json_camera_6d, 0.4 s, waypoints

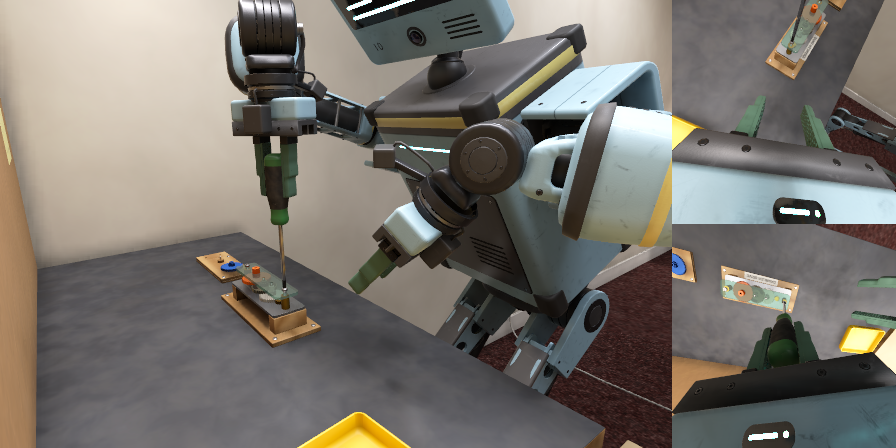R -82 -52 591, 3 97 26, 87 10 -48, 29. L 47 64 530, -52 64 57, 58 -22 78, 50. Base. Camera 322, -2 -97 -25
{"right": {"position": [-0.082, -0.052, 0.591], "rotation": [0.488, -0.241, 0.839, 0.873, 0.100, -0.478], "gripper": 0.029}, "left": {"position": [0.047, 0.064, 0.530], "rotation": [-0.625, -0.739, 0.252, 0.580, -0.223, 0.784], "gripper": 0.050}, "base": [0.000, 0.000, 0.000]}

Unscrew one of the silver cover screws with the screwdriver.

{"right": {"position": [-0.083, -0.058, 0.588], "rotation": [0.887, -0.147, 0.437, 0.460, 0.217, -0.861], "gripper": 0.001}, "left": {"position": [0.047, 0.064, 0.530], "rotation": [-0.625, -0.739, 0.252, 0.580, -0.223, 0.784], "gripper": 0.050}, "base": [0.000, 0.000, 0.000]}
